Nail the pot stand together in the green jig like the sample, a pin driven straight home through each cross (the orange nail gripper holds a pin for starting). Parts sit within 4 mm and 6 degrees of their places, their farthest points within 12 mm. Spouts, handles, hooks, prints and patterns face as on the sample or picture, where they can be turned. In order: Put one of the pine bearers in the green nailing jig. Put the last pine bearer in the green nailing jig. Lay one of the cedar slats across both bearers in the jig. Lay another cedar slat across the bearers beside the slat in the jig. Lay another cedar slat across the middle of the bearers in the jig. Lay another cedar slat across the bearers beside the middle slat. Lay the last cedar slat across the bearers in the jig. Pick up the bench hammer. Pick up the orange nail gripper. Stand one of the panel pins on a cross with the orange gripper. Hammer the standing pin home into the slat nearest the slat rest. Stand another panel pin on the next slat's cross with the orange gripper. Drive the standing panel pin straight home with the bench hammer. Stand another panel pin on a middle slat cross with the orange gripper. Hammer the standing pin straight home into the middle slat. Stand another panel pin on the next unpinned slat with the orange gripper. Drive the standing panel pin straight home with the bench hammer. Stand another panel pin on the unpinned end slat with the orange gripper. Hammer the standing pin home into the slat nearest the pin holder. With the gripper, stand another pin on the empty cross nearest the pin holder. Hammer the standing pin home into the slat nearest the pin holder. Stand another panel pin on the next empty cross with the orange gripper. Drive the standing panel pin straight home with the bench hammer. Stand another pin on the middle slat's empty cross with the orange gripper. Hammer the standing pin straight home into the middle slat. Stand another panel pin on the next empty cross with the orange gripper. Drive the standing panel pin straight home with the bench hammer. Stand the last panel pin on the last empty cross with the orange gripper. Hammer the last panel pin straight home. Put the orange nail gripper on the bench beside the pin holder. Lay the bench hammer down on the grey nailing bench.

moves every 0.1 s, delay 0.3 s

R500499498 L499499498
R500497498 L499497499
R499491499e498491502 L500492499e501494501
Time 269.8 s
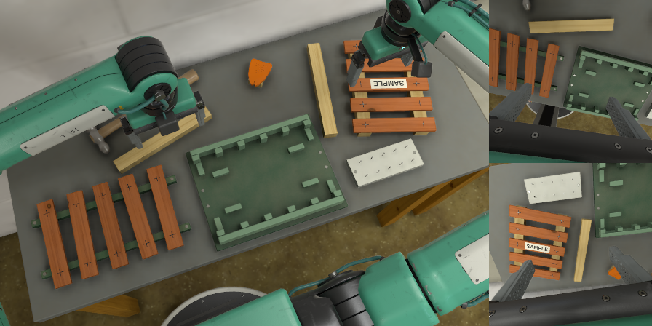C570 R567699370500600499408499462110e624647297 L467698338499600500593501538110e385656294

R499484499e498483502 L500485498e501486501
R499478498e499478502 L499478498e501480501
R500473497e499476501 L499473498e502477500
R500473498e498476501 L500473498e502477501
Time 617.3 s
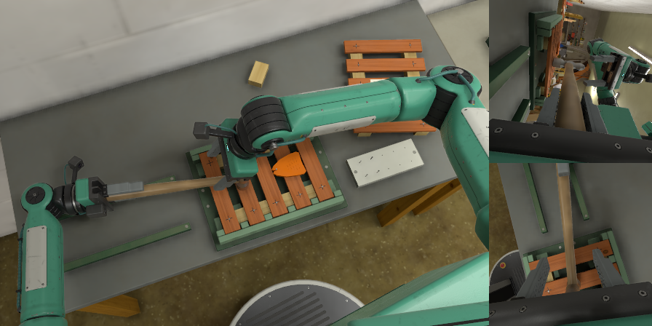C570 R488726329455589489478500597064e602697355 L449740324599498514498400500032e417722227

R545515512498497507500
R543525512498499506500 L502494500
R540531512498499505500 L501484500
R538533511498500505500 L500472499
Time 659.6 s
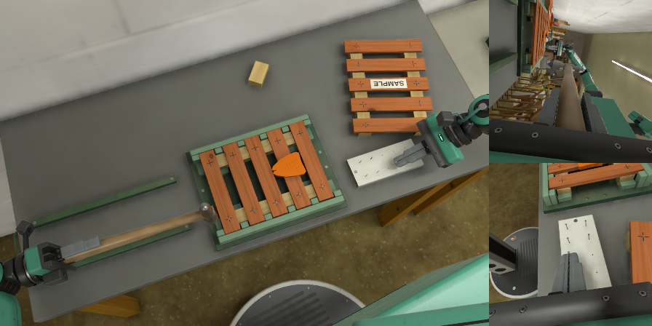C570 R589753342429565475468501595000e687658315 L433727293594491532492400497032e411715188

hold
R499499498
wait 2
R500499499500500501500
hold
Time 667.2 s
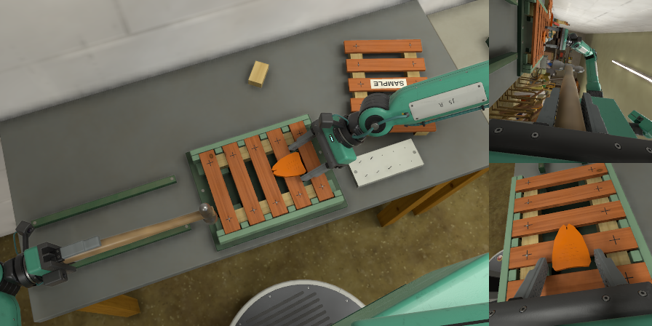C570 R531752342433571477467500595066e646661354 L433727293594491532492400497032e411715188

R500499499500500500490
R500499499500500500490
hold
R501499499
hold
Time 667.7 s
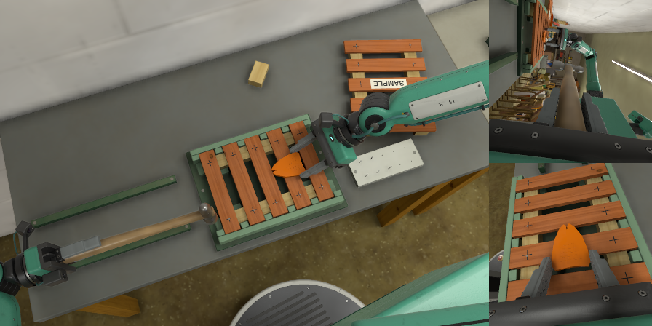C570 R531752342433571477467500595055e646661354 L433727293594491532492400497032e411715188

hold
R501492499 L509497507
R503487499 L517497516
R513489500 L526496525
R527495501 L531497531
R541497502 L535496535501500496500
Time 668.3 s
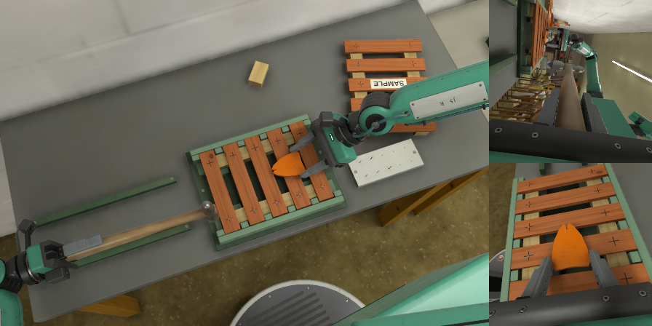C570 R531750342433571477467500595055e646660354 L435727295594492532492400497032e412715189

R551498503 L537496535
R556498503 L537496536
R556497503e541496462 L535496535
R555497503501500499500 L534496536
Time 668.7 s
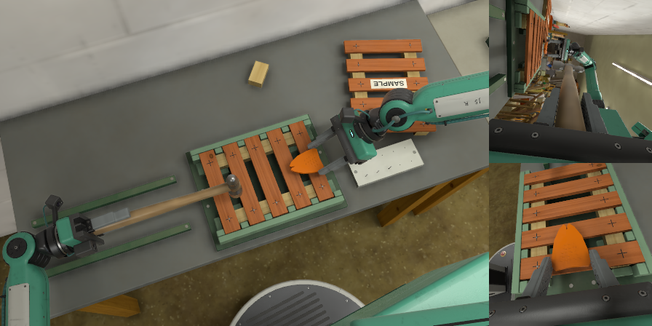C570 R544748343433571477468500595055e657660347 L448727309594491533492400498032e415721198

R555497503 L534497536
R555498503500499499500 L535497535
R556498504 L535496535501500496500e514507537
R556498503 L534496534e515505537
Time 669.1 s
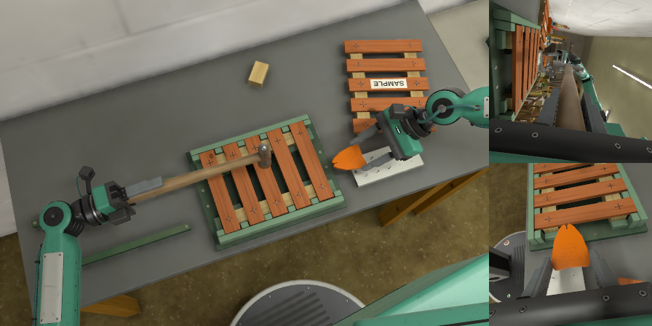C570 R568747344433571478468500595055e677659329 L463726325594491533492400497032e421728212

R553499502 L531497531e517506535
R544508502 L525497525e517505529
R532519502 L517497517501501496500e514504521
R518524502 L507498508e510503512
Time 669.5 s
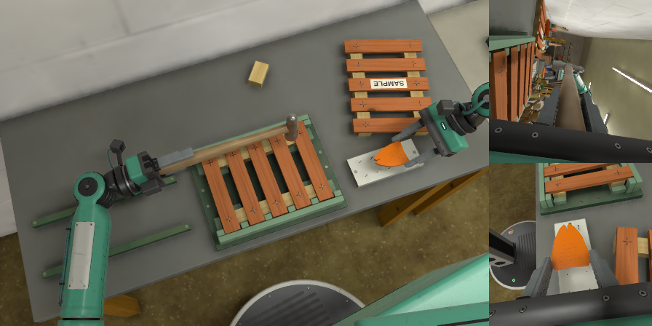C570 R592746346434571477467500594055e689657311 L478726340594491533491400497032e426730226

R508523502 Le506503504
R503514500 L499497498e504503501
R501504498500500499500 Le504503501
Le504502501
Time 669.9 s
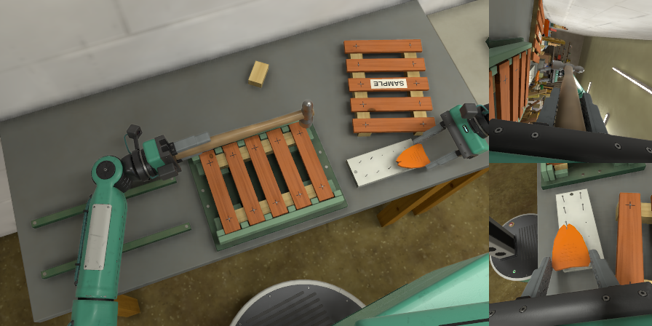C570 R604754348433571477467500594055e691656307 L484726347594490532490401498032e430731235

Le504502502
Le504503502
Le504503502
R498498499 L499497499e504502501
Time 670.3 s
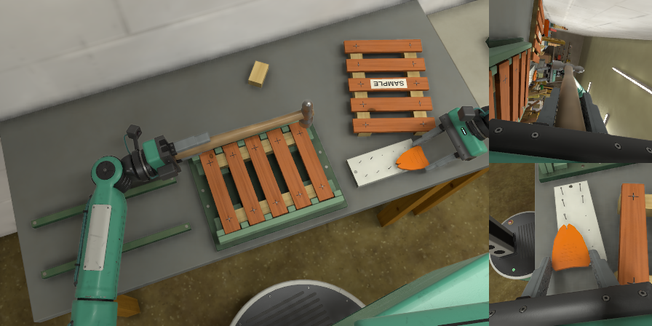C570 R605757348434571477467500594055e690656309 L484726346594490532490401497032e430731235

L498497498e504502501
Le504502501
Le504502501
Le504502501
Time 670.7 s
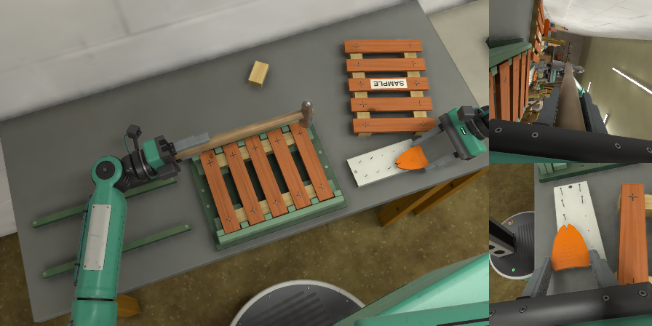C570 R604757348434571477467500594055e690657309 L484726347594490532490401498032e430731235

Le504503501
Le504503502
R499498498 Le504503502
R495498496501500498500 Le504502501
R488498494502500495500 Le504502501
R484498493503500494500 Le504502501
